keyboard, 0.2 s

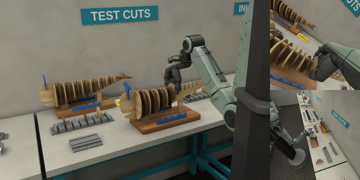R 167 348 1068, -2 100 6, -32 -6 95, 50, tips 21 21 148, 28 98 150, 5 82 148, -16 86 146. Base. Camera 1307, -2 31 95, 100 5 0

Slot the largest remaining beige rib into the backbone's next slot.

> f12 s1 x15
